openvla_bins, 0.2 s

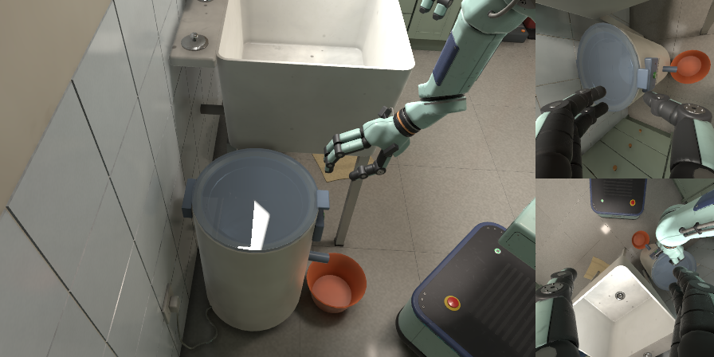R 380 -371 871, -3 63 78, -74 51 -44, 152, tips 0 -92 177, 15 90 178, -15 90 178. L 182 -25 1056, -59 49 64, 80 35 48, 60, tips 0 42 177, 15 -40 178, -15 -40 178. Camera 1509, 3 -63 -78

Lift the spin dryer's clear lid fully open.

128 128 128 128 128 128 255 128 128 128 128 128 128 128 128 128 133 145 155 123 123 140 101 128 128 128 128 128 128 128 128 128
